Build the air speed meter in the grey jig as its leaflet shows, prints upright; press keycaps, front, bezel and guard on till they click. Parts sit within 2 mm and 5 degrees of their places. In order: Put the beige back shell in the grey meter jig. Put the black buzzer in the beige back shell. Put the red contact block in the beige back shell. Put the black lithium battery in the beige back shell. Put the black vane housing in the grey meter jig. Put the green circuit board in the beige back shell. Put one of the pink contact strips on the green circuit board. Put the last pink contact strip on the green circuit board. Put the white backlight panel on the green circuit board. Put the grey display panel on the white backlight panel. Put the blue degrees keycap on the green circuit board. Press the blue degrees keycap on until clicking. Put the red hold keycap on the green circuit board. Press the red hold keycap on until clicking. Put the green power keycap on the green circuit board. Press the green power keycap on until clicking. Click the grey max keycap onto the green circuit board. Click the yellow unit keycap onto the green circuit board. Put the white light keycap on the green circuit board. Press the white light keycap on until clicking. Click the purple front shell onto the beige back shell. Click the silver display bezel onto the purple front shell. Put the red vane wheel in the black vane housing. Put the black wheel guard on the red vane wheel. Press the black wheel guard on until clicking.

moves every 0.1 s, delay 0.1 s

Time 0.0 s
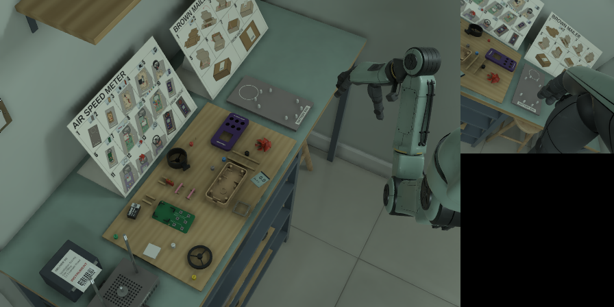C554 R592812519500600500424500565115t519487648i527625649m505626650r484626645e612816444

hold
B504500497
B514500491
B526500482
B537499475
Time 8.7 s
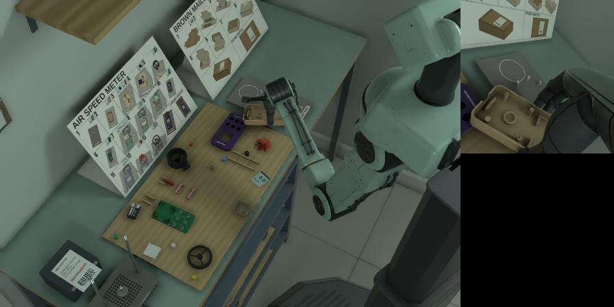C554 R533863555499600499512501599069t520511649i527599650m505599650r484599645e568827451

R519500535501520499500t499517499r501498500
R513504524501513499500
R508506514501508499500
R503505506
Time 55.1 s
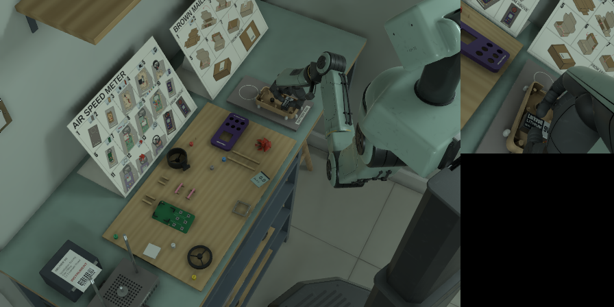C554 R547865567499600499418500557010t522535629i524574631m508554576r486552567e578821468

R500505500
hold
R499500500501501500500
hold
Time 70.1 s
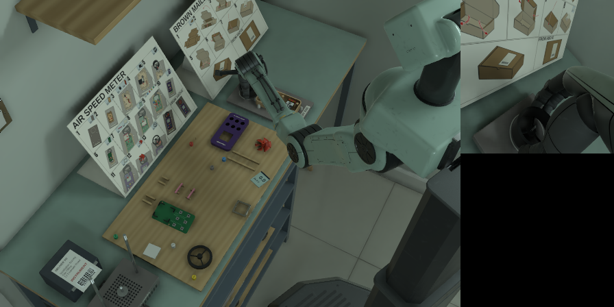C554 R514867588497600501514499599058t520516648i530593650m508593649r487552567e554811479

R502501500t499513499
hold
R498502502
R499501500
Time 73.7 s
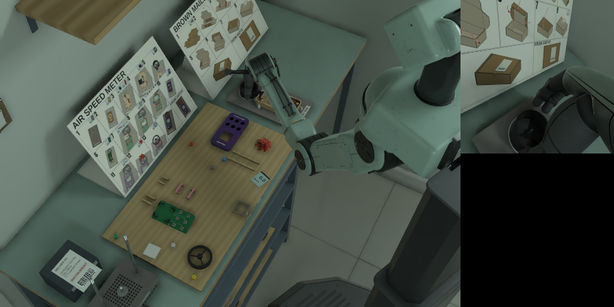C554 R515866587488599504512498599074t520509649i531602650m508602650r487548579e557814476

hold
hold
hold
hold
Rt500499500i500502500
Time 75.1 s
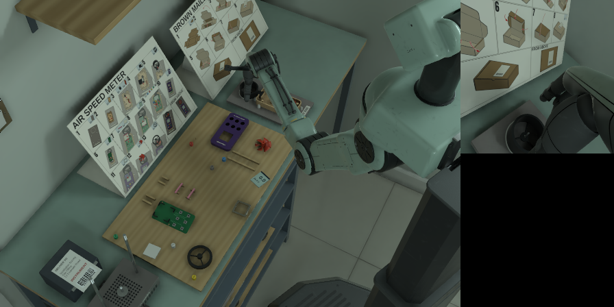C554 R515862587488599504512498599082t519487647i520623649m508553591r487548580e557814476

R495496487500496499500t500507501i499493501
R490497476500493499500t500510501i500491500
R485498465500491498500t500510500i500493499
R481500456500489497500t500510500
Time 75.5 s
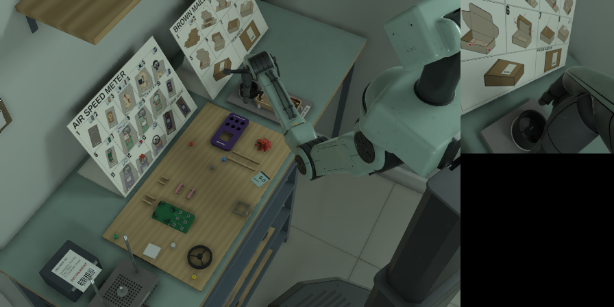C554 R512861582489599503506498600069t520494649i519614652m508552589r487548580e558816472

R479500450499487497500t500510500i500495499
R478500446499486497500t500510500i500492500
R478500446500485497500t500509496i500490495
R478501446500485497500t500510489i500490489
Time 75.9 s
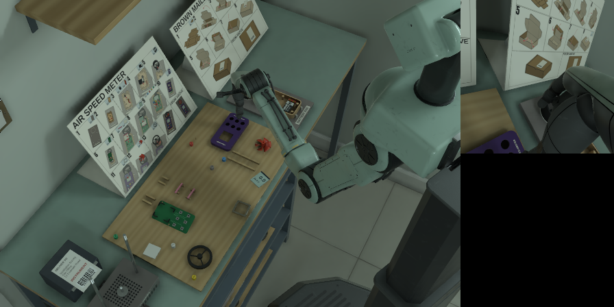C554 R505860563492600502490497599055t520506649i520607650m508552589r487548580e560823458

R477501445499486497500t501510484i501491485
R477501445499486497500t501506489i502492486
R477500445500485498500t502505491i502496492
R478500445500485498500t502505495i500501501
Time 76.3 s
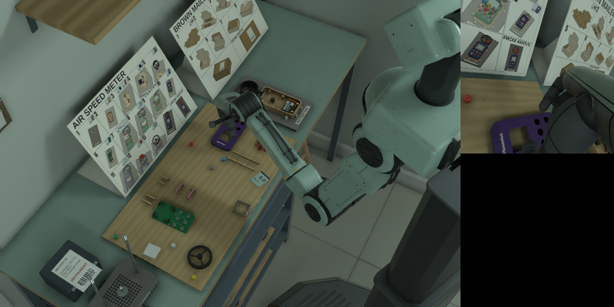C554 R494861536498600502466497594032t521520634i521591634m508552589r487548580e563827445

R478501446500486497500t501510495i500497503m500500499r500500498
R477501446500486497500t499499499i500499498m500501500r501500500
R477501445500486498500t499497502i500500499r500500501
R477500445500485498500t501506498i502492494m500500498r500500499
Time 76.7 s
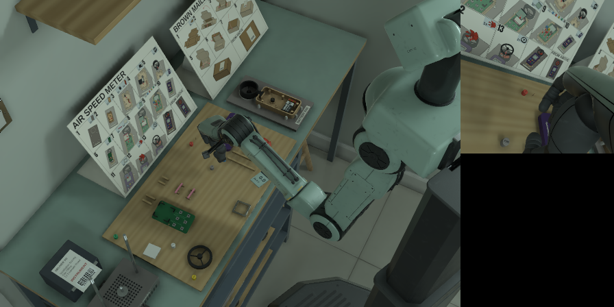C554 R484861512501600504446498584024t522527628i522588633m508552589r487548579e567829435

R478500445501485497500t502517495i503484493m500500496r500500496
R478500445501486498500t501499499i500503499m500500501r500500501
R478501445500486498500t500493502i499507503r500500502
R477501445501486498500t499490502i498509503m500500503
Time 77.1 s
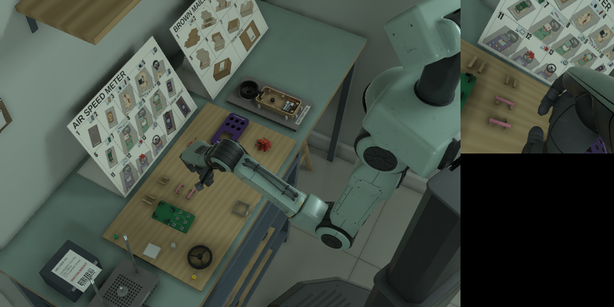C554 R474861487504600507429498570012t523535626i524579627m508553587r487548577e570830429

R477500446501486498500
R481504454501487499500
R487511467500491500500
R492516481499495500500
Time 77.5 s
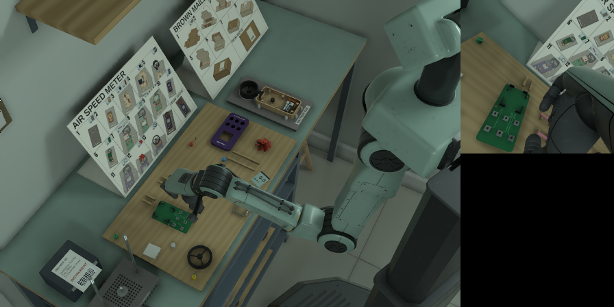C554 R465861465506599511416499554026t522525628i522588630m508553590r487548580e570830427

R497516493
R499511498
R500505500
hold
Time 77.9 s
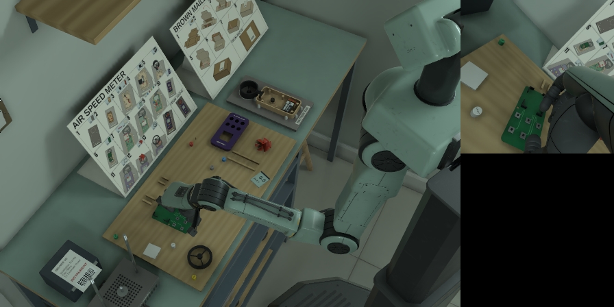C554 R463868460505599511414499551026t522525628i522588630m508553590r487548580e571830426

hold
R499503499507499497500
R499507497512499494500
R499511497508500496500
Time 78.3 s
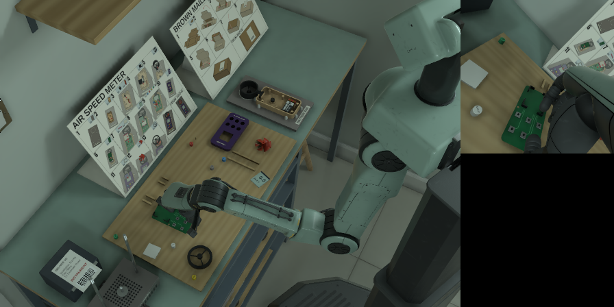C554 R463868460507599515413499550026t522525628i522588630m508553590r487548580e570830426

R499514499503500499500
R500512501
R501508501
hold
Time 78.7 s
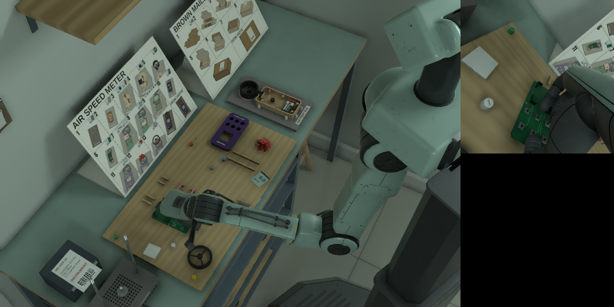C554 R463873460511597522413498550026t522525628i522588630m508553590r487548580e570830426

hold
hold
Rt500503500i500497500
Rt500507500i501494500
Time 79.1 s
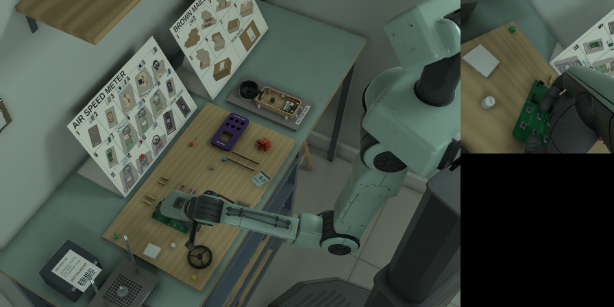C554 R463874460510597522413498550026t522525628i522588630m508553590r487548580e570830426

Rt500510500i501491500
Rt500510500i501490500
Ri500496500
Rt501497499i501498499m500500499
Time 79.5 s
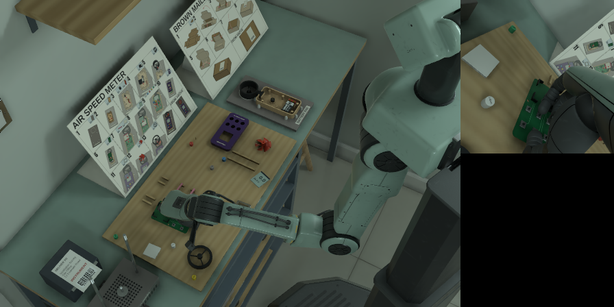C554 R463874460510597522413498550016t522532629i523582630m508553590r487548580e570830426

Rt501500497i501495497m500500496r500500497
Rt501503497i501493497r500500496
R500494500i500495498m500500496
R500483500t500507498i501493498m500500496r500500497
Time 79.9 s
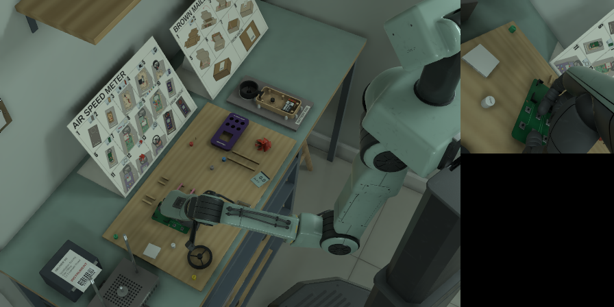C554 R463875460510597522413498550017t523530629i523580630m508553586r487548577e570830426

R504478505i501492498m500500496r500500497
R511481514499500500500m500500496r500500497
R520487527498501501500t500507497m500500496r500500497
R529494539498501501500m500500496r500501497
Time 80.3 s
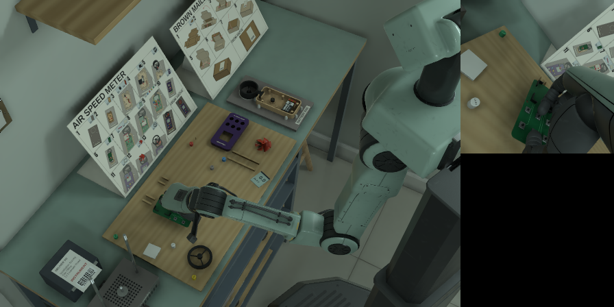C554 R465867463510597522413498550016t522531629i523580631m508553581r487548573e571830426

R534499545497500501500
R536500546497501501500m500501497r500501497
R534500545498501501500
R533500544499501501500
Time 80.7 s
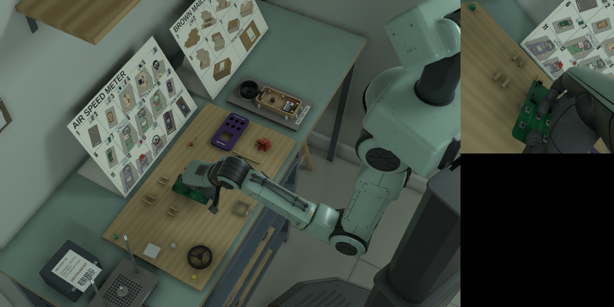C554 R479865481508598517414499551016t522531629i523580631m508553577r487550570e579831425

R532500543499501501500r499502499
R533500542498501501500
R533500543498501501500
R533500544498501500500
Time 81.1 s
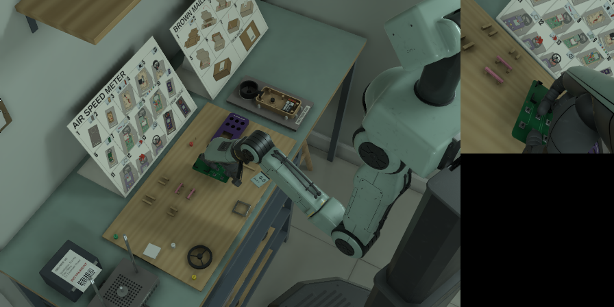C554 R494865500506599513414498551017t522531629i523580631m508554576r486551568e580831425

R534500545498501500500
R535500546498501501500
R535500547498501501500
R536499548498501501500
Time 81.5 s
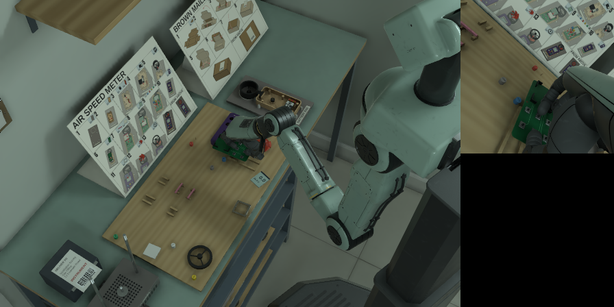C554 R510865520504599509415499552017t522531629i523580631m508554576r486552568e577831431

R536500547498501500500
R536500547498501500500
R535499547498501501500i502491496
R535499547498501501500
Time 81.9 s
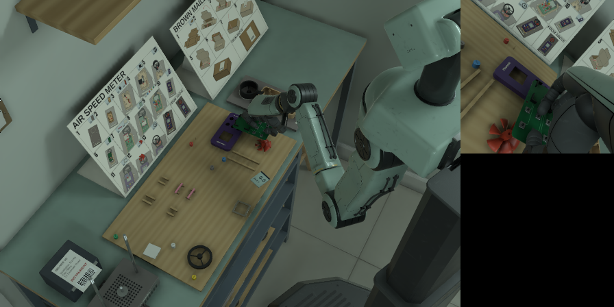C554 R524865539503600506415499553017t522531629i523580631m508554576r486552568e575828446

R536500546497501501500
R532500542
R527499535499501500500
R519501525499500500500
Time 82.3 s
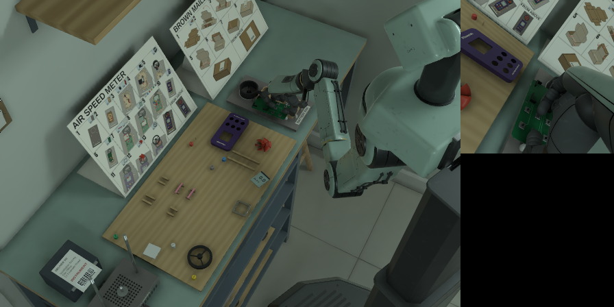C554 R541866561500600501416500554017t522531629i523580631m508554576r486552568e577823464

R511503515500500500500
R505503507
hold
hold
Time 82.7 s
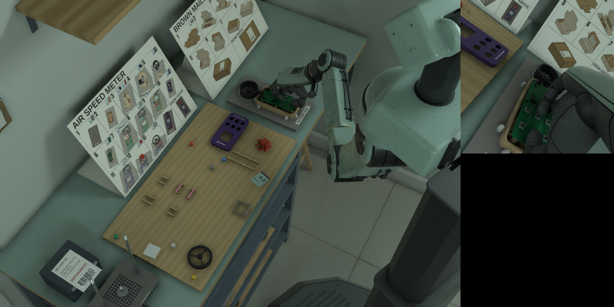C554 R547867569500600499416500554017t522531629i523580631m508554576r486552568e579819472

hold
R500502501500502501500
R501504501500503502500
R501504501
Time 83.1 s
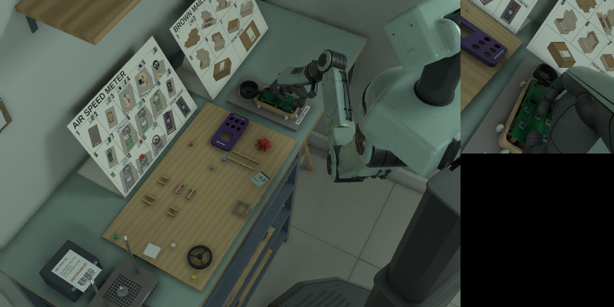C554 R547867570499600500416499555017t522531629i523580631m508554576r486552568e579819472

R500503500
hold
R500501500
hold
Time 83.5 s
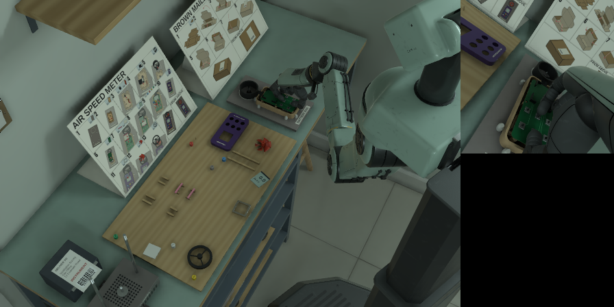C554 R547868570498600500417498556017t522531629i524580631m508554576r486552568e579819471

R499500500
R499500499
R500501499
hold
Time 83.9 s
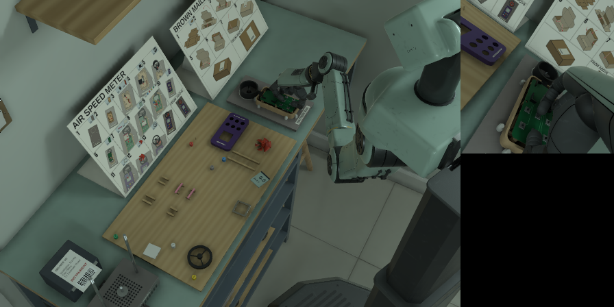C554 R547868570498600500417498556017t522531629i524580631m508554576r486552568e579820471

hold
hold
R500502501
R500504501
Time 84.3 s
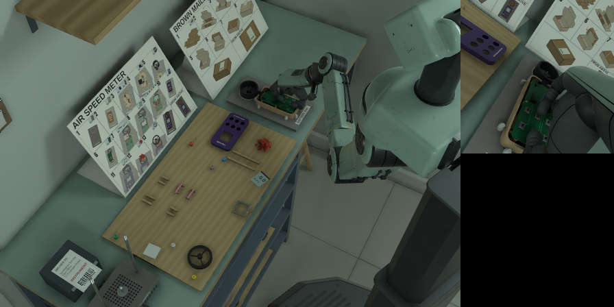C554 R547869570498600500417498556017t522531629i524580631m508554576r486552568e579820471

hold
Rt501506498i501491496
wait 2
Rt500503499i500495498
Rt500500499i501500500
Rt500499500i500501500
hold
Rt500498500i500502500
Rt500496500i499505500m500499505r500498504
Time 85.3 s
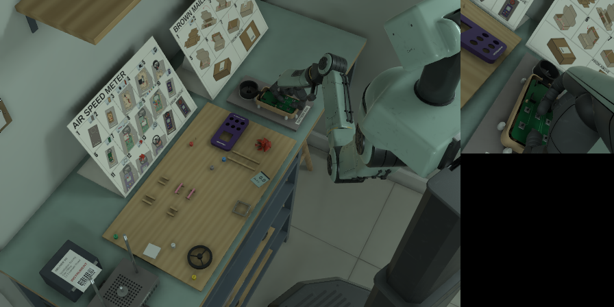C554 R547870570498600500417498556018t522530629i523581631m508554576r486552568e579819471

Rt500495500i499506500m500499507r500499506
Rt500497500i499504499m500500507r500499506
Rm500500507r501499506
Rm500500506r501499505
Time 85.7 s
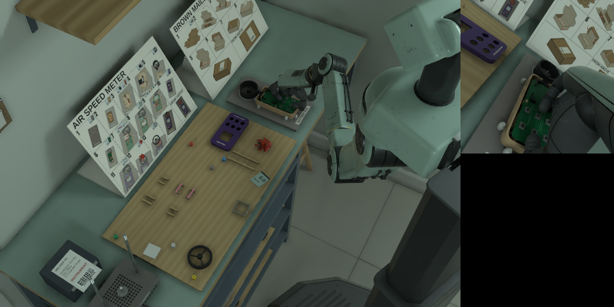C554 R547870570498600500417498556024t522526629i522586631m508553581r486550572e579819471

R499498500m500500505r500499504
R499495500r500499503
R500492500
R500491500
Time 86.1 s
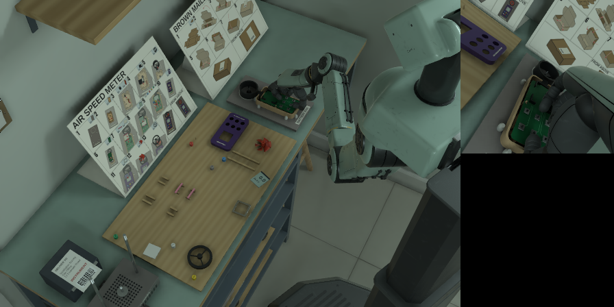C554 R547869570498600500417498556025t522526629i522587630m508553589r487549579e579819471

R500493500
hold
hold
hold
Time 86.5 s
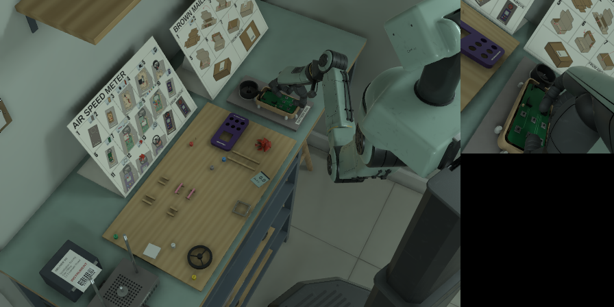C554 R547866570498600500417498556025t522526629i522587630m508553589r487548580e579819472

R493498494t500504500i500497500
R485496486t500507500i501493500
R476497477t500510500i501491501
R468499470500501500500t500509500i501490501
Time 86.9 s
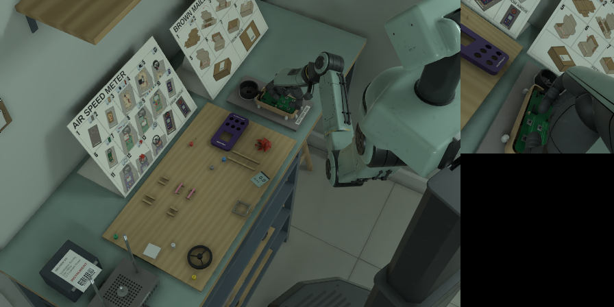C554 R543865566498600500417498556018t522530629i523582630m508553589r487548580e578821469

R462501465t500507500i500495500
R459501462t500505499i500496499
R458500460500500500500t500498498i501494497m500500499r500500499
R457500460500501500500t500494500i500498500m500499500r500501500
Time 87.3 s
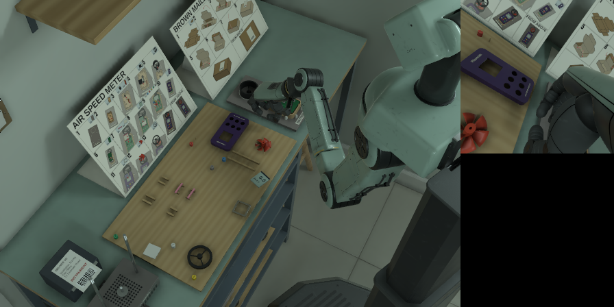C554 R525865550498600500418499557005t522540629i524574631m508553589r487548580e574826456

R457500460t500498501m500500501r499500500
R458500460499500500500t500503501m500500501r500500501
R458500460
R458500461500501500500t501505497i501494497m500500499r500500499
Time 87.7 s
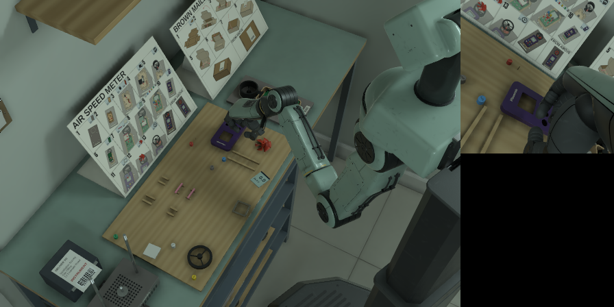C554 R506865532499600500418499558006t522538629i524573631m508553590r486548580e571828444

R457500461t500502500i500500499m499500500r500500499
R457500460i500501500m500500501
R458500460m500500501r500500501
R458500461i500501501
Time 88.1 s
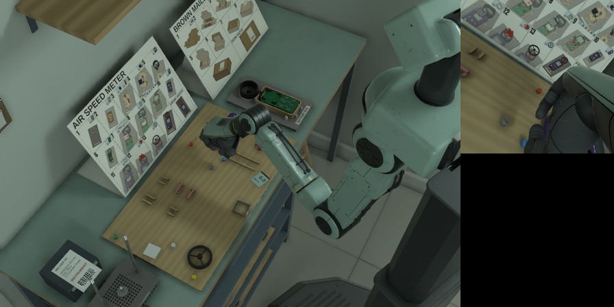C554 R487865514500600501419500559003t522540629i524572630m508552590r487548579e569829438

R457500461499501500500
R458500461
R463501465
R470504472500500501500
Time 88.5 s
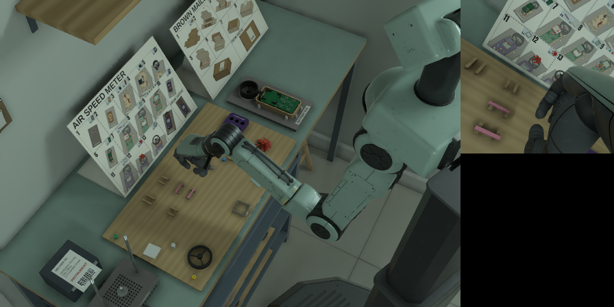C554 R468865497501600500420500560003t522540629i524572630m508552590r486548580e565829436

R481508482
R490511491
R496507497
hold
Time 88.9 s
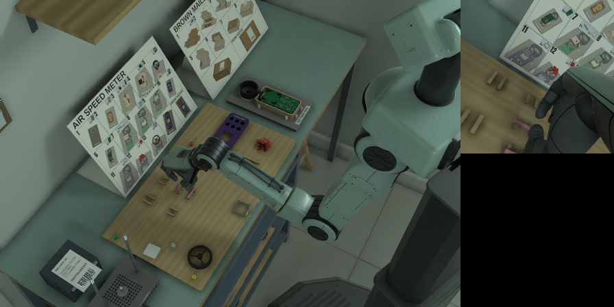C554 R460869490500600500420500560003t522540629i524572630m508552590r486548580e562829435

R501500500
R501500500
R500501499
R498503497
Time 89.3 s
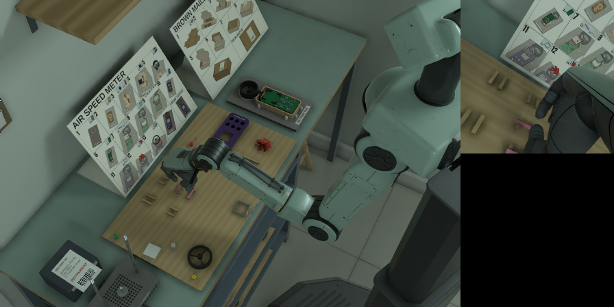C554 R460869490500600500420500560003t522540629i524572630m508552590r486548580e562829435

R496506495
R497508496
R499510498
R500510499
